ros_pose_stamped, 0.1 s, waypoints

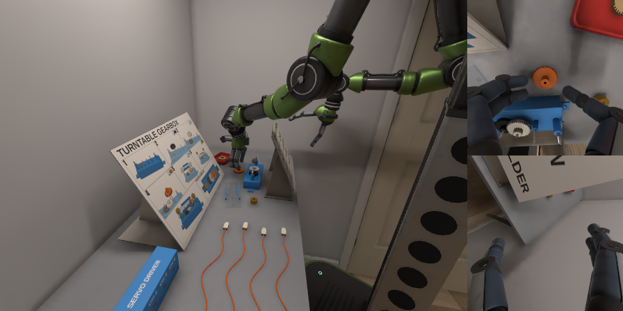R 357 -146 172, 68 19 -71, 68 18 71, 126, tips 0 -75 146, 12 74 147, -12 74 147. L 525 91 30, 0 0 -100, 34 -94 0, 47, tips 0 33 129, 12 -31 131, -12 -31 131. Base. Camera -22 749 443, 61 -69 -39, -75 -66 1
right_pose: {position: {x: 0.3569, y: -0.1462, z: 0.1717}, orientation: {x: 0.563, y: 0.733, z: 0.304, w: 0.231}}
right_gripper: {position: 0.1261}
right_thumb: {thumb_x: 0.0000, thumb_y: -0.0749, thumb_z: 0.1456}
right_index: {index_x: 0.0115, index_y: 0.0736, index_z: 0.1467}
right_middle: {middle_x: -0.0115, middle_y: 0.0737, middle_z: 0.1467}
left_pose: {position: {x: 0.5249, y: 0.0909, z: 0.0305}, orientation: {x: 0.985, y: 0.171, z: -0.001, w: 0.001}}
left_gripper: {position: 0.0475}
left_thumb: {thumb_x: 0.0000, thumb_y: 0.0333, thumb_z: 0.1292}
left_index: {index_x: 0.0115, index_y: -0.0313, index_z: 0.1305}
left_middle: {middle_x: -0.0115, middle_y: -0.0314, middle_z: 0.1309}
base: {forward: 0.0000, left: 0.0000, turn_left: 0.000}

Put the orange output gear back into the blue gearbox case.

right_pose: {position: {x: 0.3570, y: -0.1461, z: 0.1717}, orientation: {x: 0.566, y: 0.730, z: 0.304, w: 0.233}}
right_thumb: {thumb_x: 0.0000, thumb_y: -0.0748, thumb_z: 0.1456}
left_pose: {position: {x: 0.5250, y: 0.0914, z: 0.0268}, orientation: {x: 0.985, y: 0.170, z: 0.000, w: 0.001}}
left_gripper: {position: 0.0483}
left_thumb: {thumb_x: 0.0000, thumb_y: 0.0337, thumb_z: 0.1292}
left_index: {index_x: 0.0115, index_y: -0.0314, index_z: 0.1304}
left_middle: {middle_x: -0.0115, middle_y: -0.0314, middle_z: 0.1308}
base: {forward: -0.0002, left: 0.0001, turn_left: 0.000}
